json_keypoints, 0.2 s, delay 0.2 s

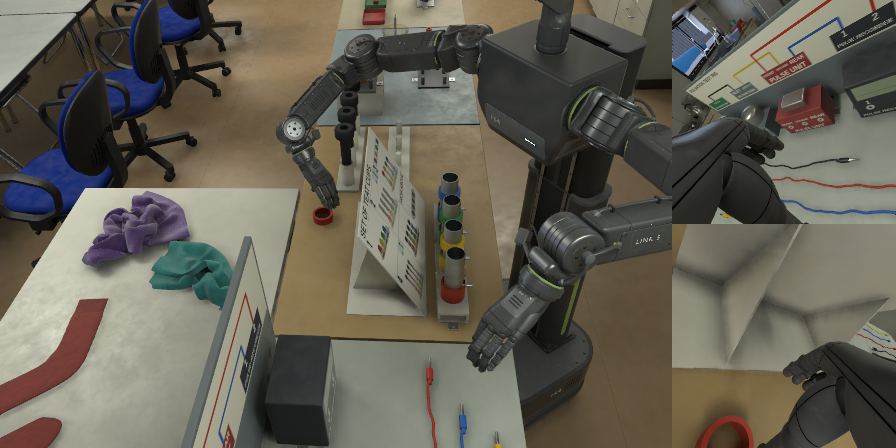R 479 -314 99, 0 1 -100, -22 98 1, 81, tips 13 -8 104, 17 86 105, 3 87 105, -11 87 102, -23 85 87. L 562 440 356, 0 0 -100, -100 0 0, 81, tips 13 10 103, 18 -89 104, 3 -90 105, -11 -90 102, -24 -88 86. Base. Camera 1013 830 1140, -32 -66 -67, -86 50 -8
{"right": {"points": [479.1, -315.2, 218.5, 489.9, -363.4, 98.2, 468.2, -265.2, 98.9], "thumb": [12.6, -8.1, 104.0], "index": [17.3, 86.3, 105.2], "middle": [3.2, 86.8, 105.3], "ring": [-10.6, 86.7, 102.5], "little": [-23.0, 84.9, 87.4]}, "left": {"points": [562.4, 440.3, 475.8, 511.9, 440.3, 355.9, 612.5, 440.4, 355.7], "thumb": [12.6, 10.3, 103.3], "index": [17.7, -89.0, 104.3], "middle": [3.3, -89.5, 105.2], "ring": [-10.5, -90.1, 102.1], "little": [-23.7, -87.9, 85.7]}, "base": [0.0, 0.0, 0.000]}

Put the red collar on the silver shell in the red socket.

{"right": {"points": [479.9, -335.3, 172.7, 492.9, -384.0, 52.7, 468.0, -286.5, 52.6], "thumb": [12.7, -7.4, 104.4], "index": [17.3, 86.2, 105.2], "middle": [3.3, 87.5, 105.1], "ring": [-10.6, 86.9, 102.4], "little": [-23.1, 85.2, 87.3]}, "left": {"points": [562.6, 440.2, 475.7, 512.1, 440.3, 355.8, 612.7, 440.3, 355.7]}, "base": [-0.1, 0.1, 0.000]}
